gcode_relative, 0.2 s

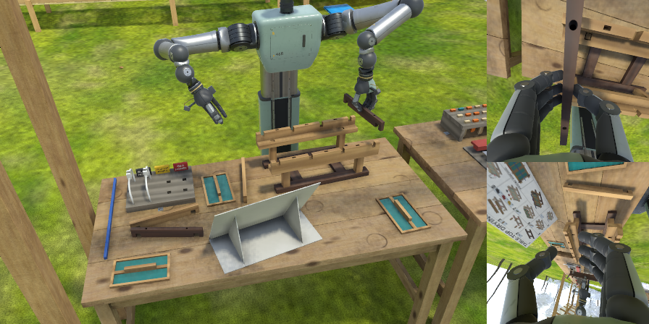R 451 -393 381, 29 50 -82, -95 7 -29, 34, tips 0 -26 145, 23 25 147, 0 25 146, -23 25 146. L 405 265 311, 0 4 -100, 18 -98 -4, 10, tips 0 14 144, 23 -13 146, 0 -13 146, -23 -13 146. Base. Camera 1969 -505 1251, -80 11 -59, 17 98 -6

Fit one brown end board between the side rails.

T1 G91 G1 X0.5 Y0.5 Z0.0 A0.0 B0.0 C0.0 S34.0
T2 G91 G1 X-9.6 Y3.4 Z-36.0 A0.4 B0.2 C-3.7 S0.0
T2 M100 (thumb) 0.0 1.0 1.0
